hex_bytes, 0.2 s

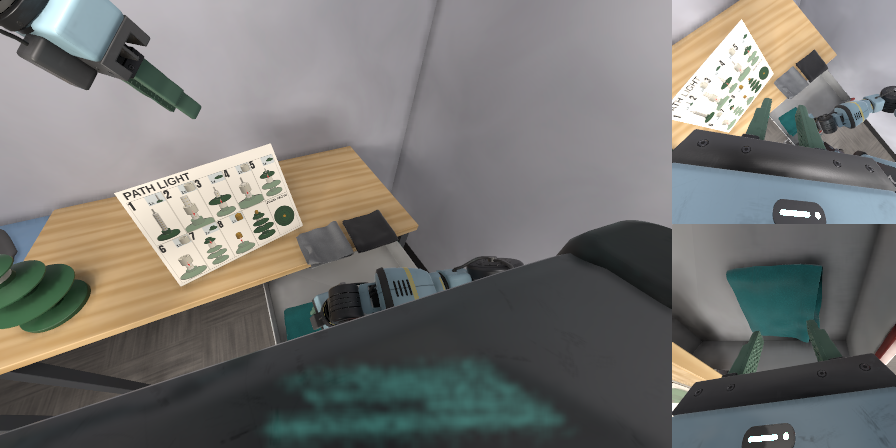R -49 672 208, -34 94 9, 38 22 -90, 62. L -206 115 311, 28 83 49, 87 1 -50, 35. Base. Head -17 49. Camera 1433, 0 75 66, 100 0 0

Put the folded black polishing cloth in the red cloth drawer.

9327396C298882B78870C800800800800800800AF8800800800800800
